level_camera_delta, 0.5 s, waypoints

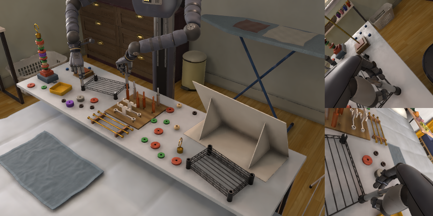R -466 883 1621, -1 100 0, 27 1 -96, 19, tips 14 30 124, 23 63 125, 6 66 126, -10 42 58, -22 41 53. L -208 882 1642, 0 100 0, 73 0 -68, 20, tips 16 -29 124, 24 -64 125, 6 -65 125, -10 -41 60, -22 -40 53. Base. Camera 982, 0 57 82, 100 0 0

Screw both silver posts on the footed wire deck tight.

R496499500500424499503t501498501i500501501m500500499r500500506l500500504 L501500502501422500502t499501500i500498500m500500500r500502505l501502505 B500500500
